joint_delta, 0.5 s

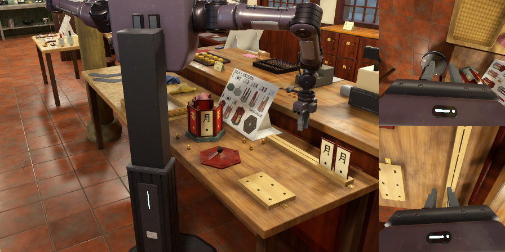R joints 82 103 -122 98 -50 -3 25, 235 -556 188, 0 0 -100, 85 -53 0, 26. L joints 124 71 -125 114 -84 9 1, 413 348 402, 0 -1 -100, 78 -63 0, 36. Torso joints 938. Base. Camera -1203 -502 826, 87 27 -41, 28 -96 -4

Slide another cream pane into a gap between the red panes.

R483479475315539625494500 L503500501500497502500500 T498 B500500500
